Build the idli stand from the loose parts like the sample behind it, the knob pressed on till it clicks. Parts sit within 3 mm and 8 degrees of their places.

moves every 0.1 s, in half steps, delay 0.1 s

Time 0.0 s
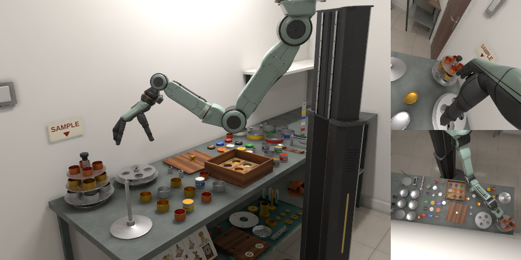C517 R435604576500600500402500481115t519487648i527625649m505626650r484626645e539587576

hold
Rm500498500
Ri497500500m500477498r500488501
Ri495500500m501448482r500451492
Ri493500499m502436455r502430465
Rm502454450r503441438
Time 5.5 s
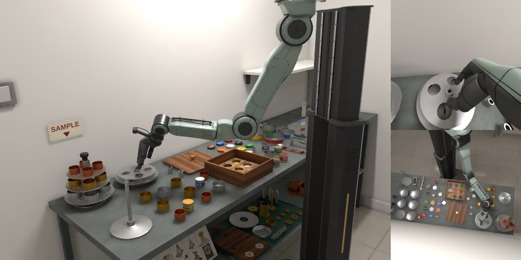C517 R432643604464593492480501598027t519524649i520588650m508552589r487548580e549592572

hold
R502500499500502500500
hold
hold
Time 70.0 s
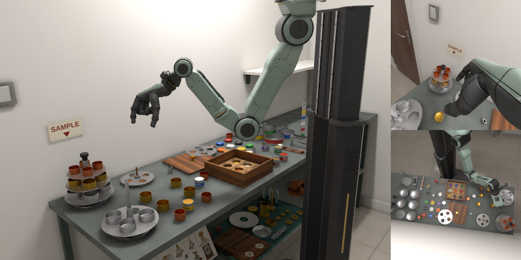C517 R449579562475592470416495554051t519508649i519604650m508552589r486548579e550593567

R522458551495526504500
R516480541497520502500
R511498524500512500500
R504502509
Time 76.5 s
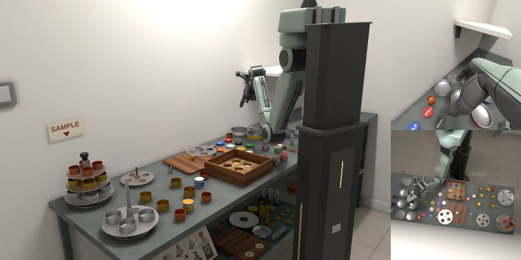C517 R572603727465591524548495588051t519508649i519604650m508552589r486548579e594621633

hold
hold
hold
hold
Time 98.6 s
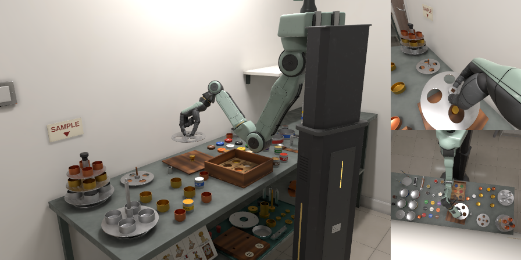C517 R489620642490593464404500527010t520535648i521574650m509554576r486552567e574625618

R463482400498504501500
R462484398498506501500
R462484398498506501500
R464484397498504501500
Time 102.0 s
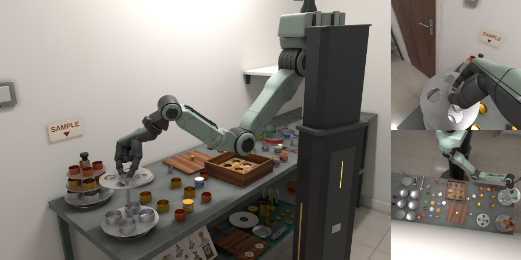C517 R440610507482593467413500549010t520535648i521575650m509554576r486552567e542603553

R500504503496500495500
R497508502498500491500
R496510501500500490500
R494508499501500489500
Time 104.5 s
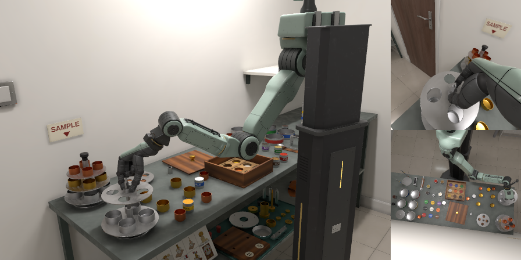C517 R440626508482592466413501549010t521535649i521575650m509554576r486552567e547609556

R501550502
R500536500
R501524502
R501516502
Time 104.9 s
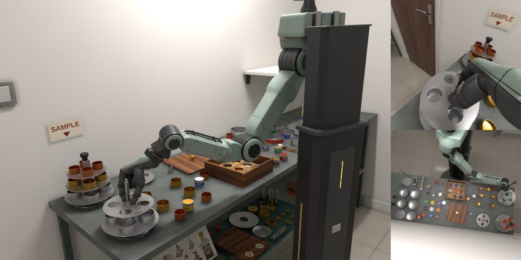C517 R440637508482592466413501549010t521535649i521575650m509554576r486552567e549611557

R500508500
hold
hold
hold
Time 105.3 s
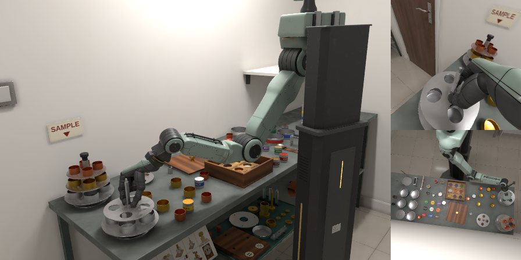C517 R440639508482592466413501549010t521535649i521575650m509554576r486552567e550612558

hold
R500500500498500501500t501506499i501495499
Rt500499500i500499500
Ri500501500
hold
R500498500t500499500i500501500
R502494503i500501500
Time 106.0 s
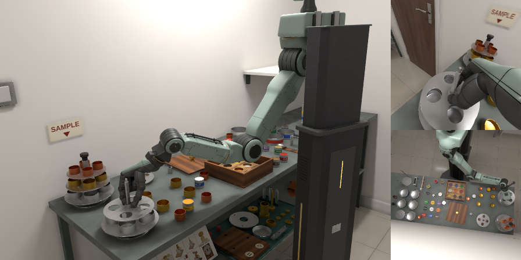C517 R440639508482592466413501549013t521533649i521576650m509554576r486552567e550612558

R509484516t500495500i499505500m500500501r500500501
R517474532t500492500i499509500m500501504r500498505
R522466551500498500500t499493500i499509500m500498508r500497508
R523462570500496500500t499497500m500496507r500497508
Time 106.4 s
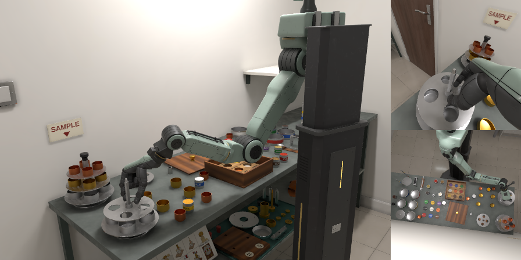C517 R442636511481592466413501549020t521529649i520581650m509555578r486551569e551614560

R521474587500492500500m499498508r500499506
R520488598500490500500m499500506r500500504
R521500603502490499500m500500503r500500503
R521504603502488499500m500501502
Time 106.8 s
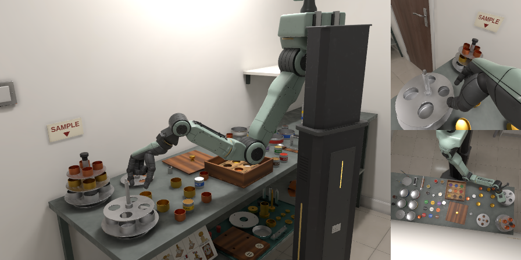C517 R446630529483592464410500545025t520526649i520587650m508552587r486549578e556619569

R521504600500488500500
R519504601500488500500
R519504601502488499500
R519504601502486499500
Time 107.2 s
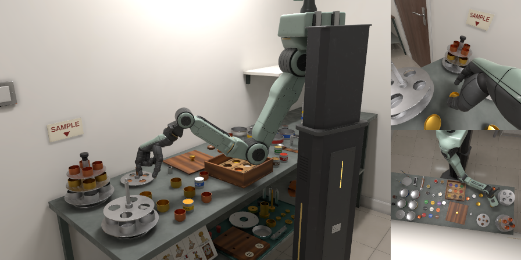C517 R451631552486592463407500536025t520526649i520587650m508552589r486548580e561624581

R521506600502486499500
R521506600502486499500
R519504601500486500500
R519504601500488500500
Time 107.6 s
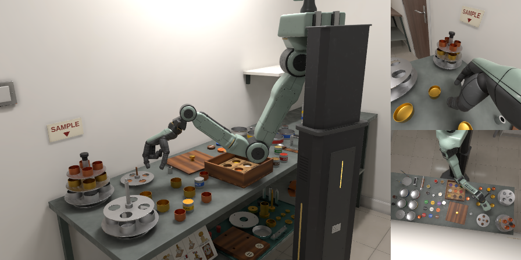C517 R456632574490592463403500526025t520526649i520587650m508552589r486548580e565626591

R521504600502488499500
R521506600502486499500
R519508601500486500500
R518512599500488500500
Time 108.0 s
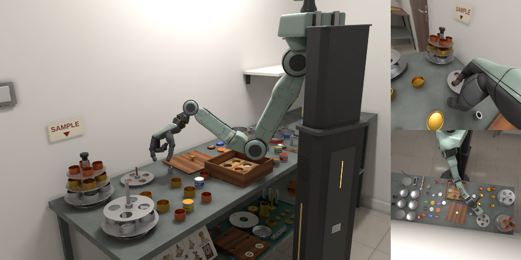C517 R460633596494592462401500516025t520526649i520587650m508552589r486548580e566626600

R519522597502490499500
R518534589502490499500
R515554572502490499500
R510568550503492500500
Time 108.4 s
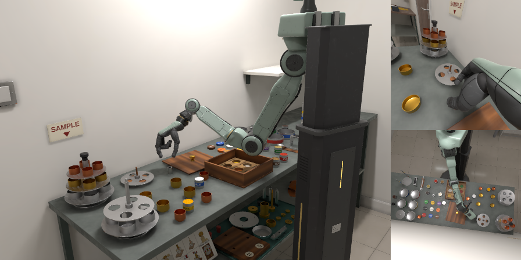C517 R465638618498592462400500507025t520526649i520587650m508552589r486548580e566625609

R505560526
R502542509500498500500
R501522502
hold
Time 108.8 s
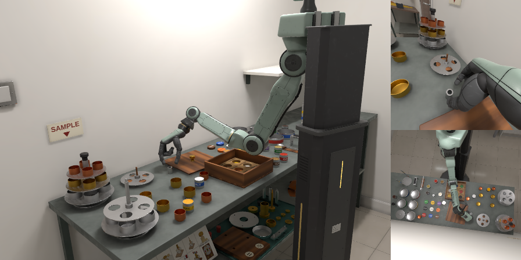C517 R466650625499593462400500502025t520526649i520587650m508552589r486548580e568625611

R500500500
hold
hold
R499510496t500504500i500496500
R500518493t500505500i500494500
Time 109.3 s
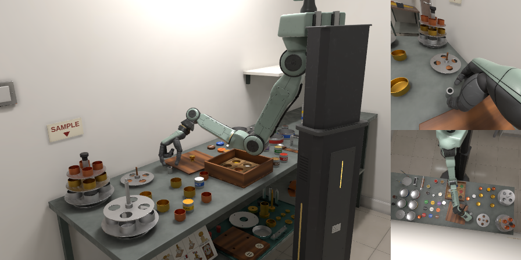C517 R466651625499593462400500502025t520526649i520587650m508552589r486548580e569625610

R500520490t500505500
R500516490t500504500i501494500
R500512493t500504500i501494500
R499510496t500504500i501494500
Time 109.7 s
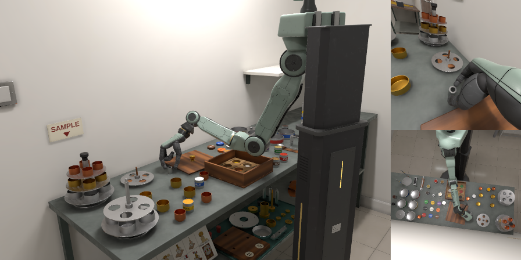C517 R466655623499593462400500502016t520531649i520581650m508552589r486548580e570626609

R500508497t499504500i500494500
Rt499504500i500494500
R500502500t500504500i501494500
Rt500501499i500498499
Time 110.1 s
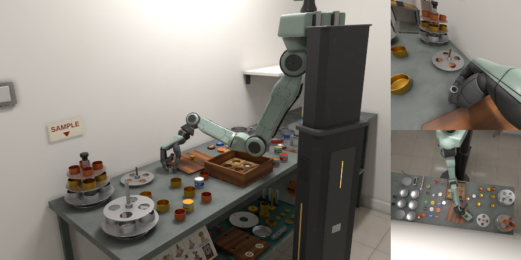C517 R466657622499593462400500502009t519536649i521574651m508552589r486548580e570626609

Rt501506498i501494498m500500499r500500499
Rt501511497i501490496m500500496r500500496
Rt501514496i502487496
Rt501513497m500500496r500500496
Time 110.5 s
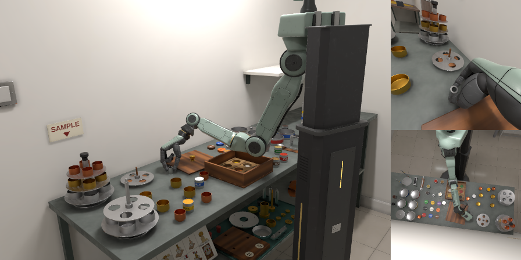C517 R466657622499593462400500502007t519536648i521572650m508553588r486548578e570626609

R500496500m500500496r500500497
R500484500m500500496r500500497
R500468497m500500496r500501497
R497456482
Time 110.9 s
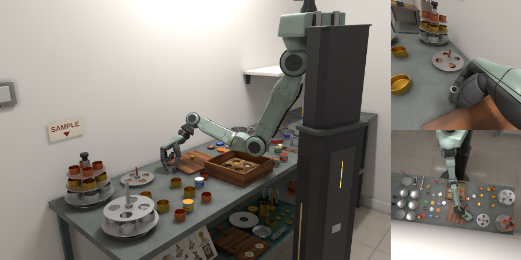C517 R466656622499593462400500502006t519537648i521572650m508553583r486549574e570626609

R491450462m500500496r500501497
R486450435
R480452415m500500497r500501497
R477456404m500501497
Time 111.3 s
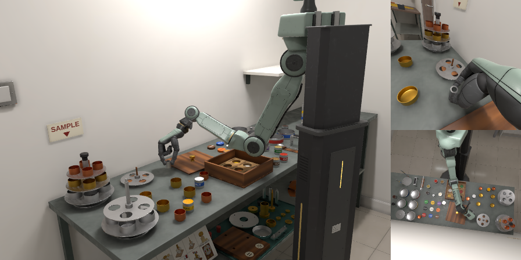C517 R464646614499593463400500503006t519537648i521572650m508553578r486550570e568626607

R477460404
R477460404r500501499
R477460404
R477462404
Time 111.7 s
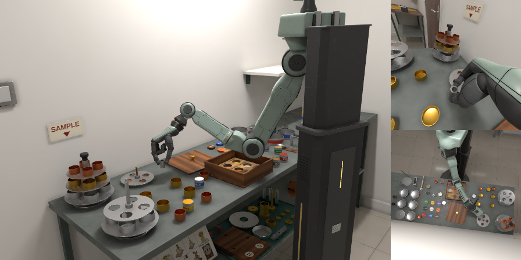C517 R459636593499593463400500503007t519537648i521572650m508554576r486551568e564625600

R476464403
R476460403
R477460404
R477462404
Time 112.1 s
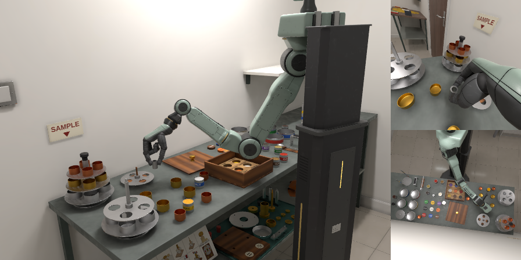C517 R454628571499593463400500502007t519537648i521572650m508554576r486551568e557622593

R477462404
R479462403
R479462403
R477462404
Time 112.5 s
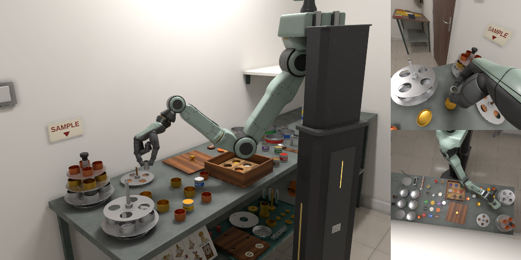C517 R449619550499593463400500502007t519537648i521572650m508554576r486551568e549617583

R477462404
R477462404t503512496i502488496
R477464404
R478468406
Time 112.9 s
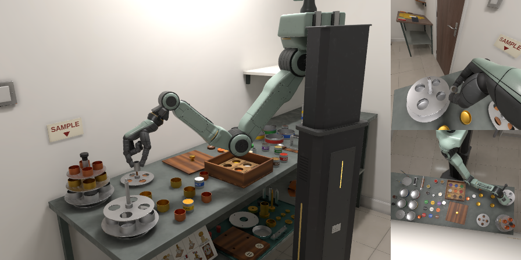C517 R444611528500593463400501502007t519537648i521572650m508554576r486551568e541610572

R480476412
R486494435
R492510460
R495510484
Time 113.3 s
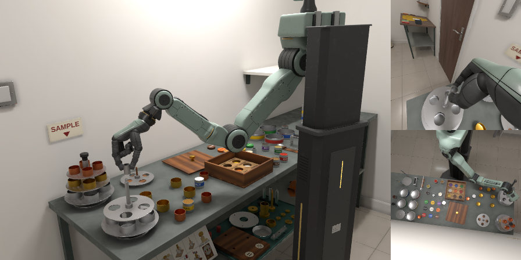C517 R439607510500593463400501502007t520537648i521572650m508554576r486551568e536602562

hold
R501500502
hold
hold
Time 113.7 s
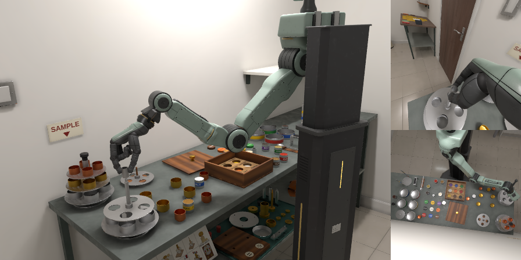C517 R439608507499593462400500502007t520537648i521572650m508554576r486551568e537602561

hold
hold
R503500500501500502500t501512497
R503504500
R502508499
